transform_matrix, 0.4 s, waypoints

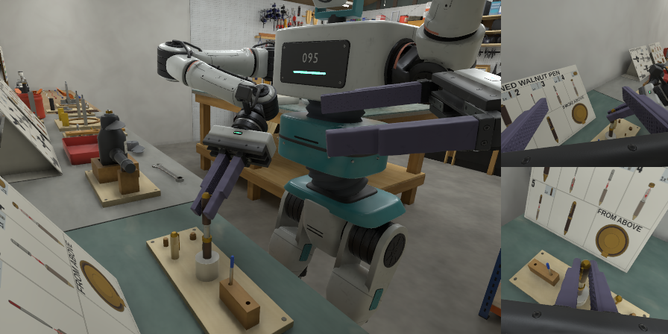R 475 97 149, 71 33 -62, 41 -91 0, 15. L 420 301 329, 67 -72 -18, -71 -69 14, 128. Base. Camera 702 522 385, -57 -76 -32, -80 59 4
right matrix: 0.564 0.414 0.715 0.475 0.254 -0.910 0.326 0.097 0.786 -0.002 -0.619 0.149; gripper: 0.015
left matrix: 0.225 -0.709 0.669 0.420 -0.028 -0.691 -0.722 0.301 0.974 0.144 -0.176 0.329; gripper: 0.128
base: 0.000 0.000 0.000

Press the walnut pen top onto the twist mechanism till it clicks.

right matrix: 0.564 0.414 0.714 0.475 0.254 -0.910 0.327 0.097 0.785 -0.003 -0.619 0.124; gripper: 0.000
left matrix: 0.225 -0.709 0.669 0.420 -0.028 -0.691 -0.722 0.300 0.974 0.144 -0.176 0.329
